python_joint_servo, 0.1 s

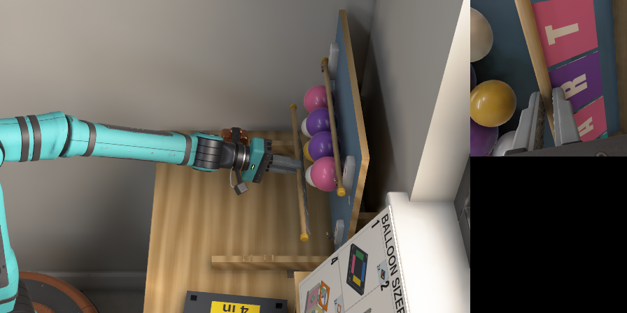R joints -6 1 119 -121 26 40, 819 1 948, 93 -28 -24, -23 7 -97, 11. Camera 298 -1176 2358, 20 65 -73, 96 -29 1
arm.servo_j([-0.113, 0.010, 2.073, -2.112, 0.461, 0.694])
arm.gripper.move(0.011)

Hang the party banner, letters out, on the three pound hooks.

arm.servo_j([-0.107, 0.022, 2.061, -2.120, 0.458, 0.699])
arm.gripper.move(0.000)
